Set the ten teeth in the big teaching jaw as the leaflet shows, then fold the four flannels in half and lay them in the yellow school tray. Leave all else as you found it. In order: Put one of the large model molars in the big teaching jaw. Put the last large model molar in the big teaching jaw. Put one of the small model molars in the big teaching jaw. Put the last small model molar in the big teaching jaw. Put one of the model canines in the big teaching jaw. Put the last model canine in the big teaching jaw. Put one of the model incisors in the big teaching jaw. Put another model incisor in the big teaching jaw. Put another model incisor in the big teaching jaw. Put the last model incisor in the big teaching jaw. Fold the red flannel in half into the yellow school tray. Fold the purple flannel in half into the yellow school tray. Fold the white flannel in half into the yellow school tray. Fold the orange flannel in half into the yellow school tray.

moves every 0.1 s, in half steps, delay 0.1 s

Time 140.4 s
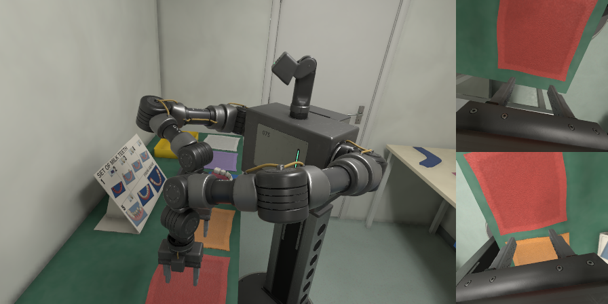C525 R484662426500600500400500507066e445570465 L481663379500600500600500493066e535573359

R500504500 L500504500
R500514500 L500514500
R501528502 L500528503
R501542502 L500542503
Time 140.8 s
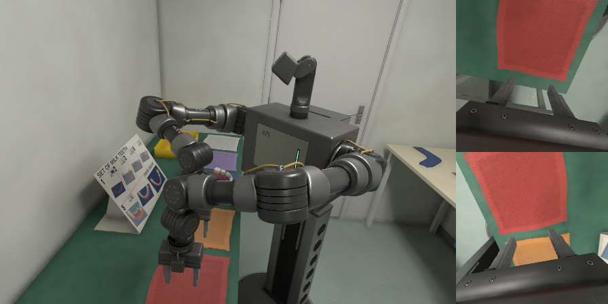C525 R484663426500600500400500507066e445570465 L481664379500600500600500493066e535573359

R501550502 L500550503
R501556502 L501556502
R503558503 L501560504
R503562503 L503562503
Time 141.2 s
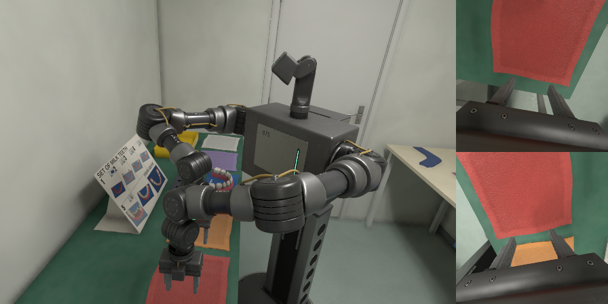C525 R484672426500600501400500507066e444578464 L481672379500600500600500493066e534579360

R503562503 L501562504
R501560502 L500558503
R501556502 L500556503
R501546502e502534499 L501548502
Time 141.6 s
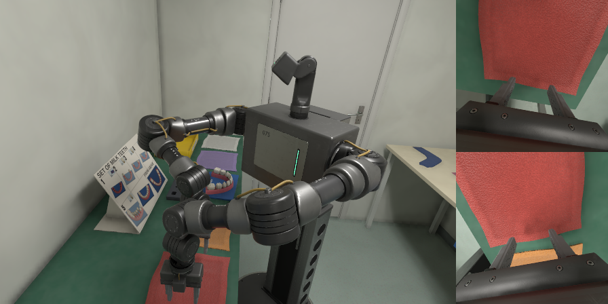C525 R484684427500600501400500507066e444587462 L481684380500600500600500493066e532588361

R503540503e500524500 L501540502
R501528502 L501528502
R503520500 L498518501
R500512500 L500512500
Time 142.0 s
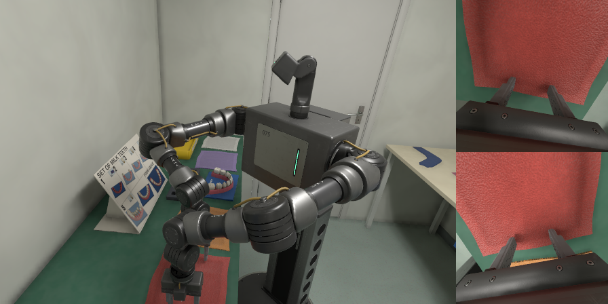C525 R485692427500600501400500507066e445593462 L481692380500600500600500493066e532594362

R500512500 L501512502
R500512500 L501512502
R500510500 L500510500
R500508500497500500497 L500508500500500500497
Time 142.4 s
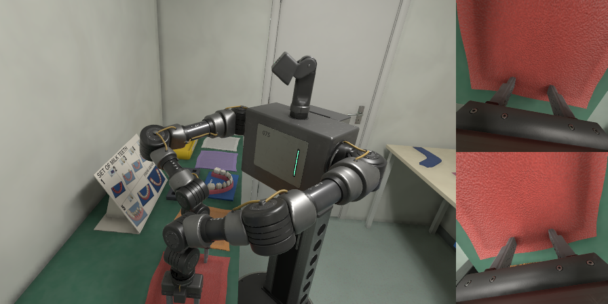C525 R485694427500600501400500507066e445595462 L481694380500600500600500493066e532595362

R500506500499500498496 L500508500500500500509
R500506500500500500509
hold
hold
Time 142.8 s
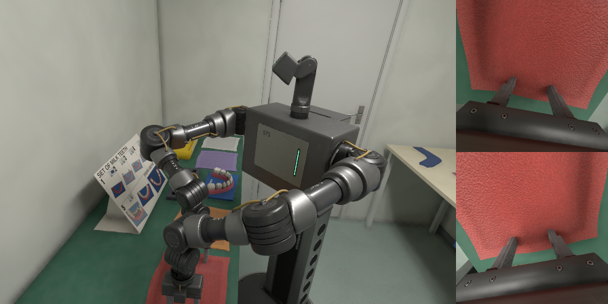C525 R485695427500600500400500507063e445595462 L481695380500600500600500493064e532596362

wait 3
R500506500500500500490 L500508500502500499490
R500506500500500500490 L500508500502500499490
R500506500500500500490 L500508500500500500490
L500508500500500500495
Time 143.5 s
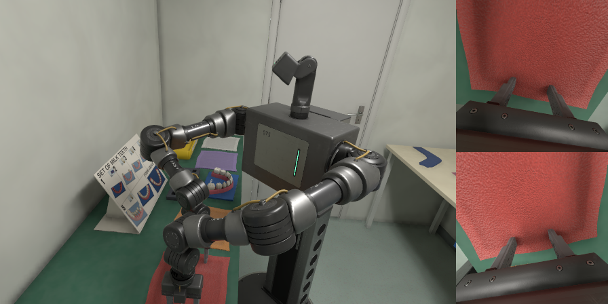C525 R485695427500600500400500507065e445595462 L481695380500600500600500493061e531596362

hold
hold
R497506500
hold
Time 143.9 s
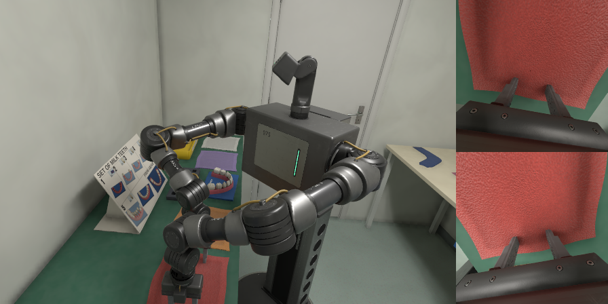C525 R485695427500600500400500507055e445595462 L481695380500600500600500493056e531596362

R497506500500500500492 L502508499500500500492
hold
hold
hold
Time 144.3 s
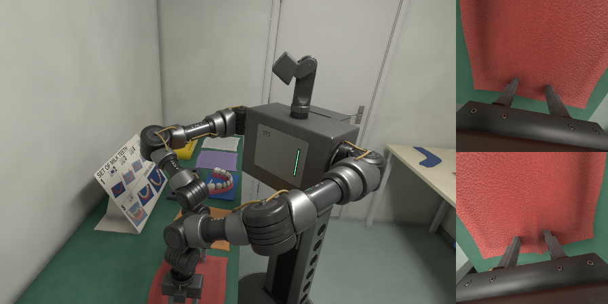C525 R485695427500600500400500507048e445595462 L481695380500600500600500493049e532596362

hold
hold
R497506500500500500490 L500508500502500499490
R497506500500500500490 L500508500502500499490
R497506500500500500490
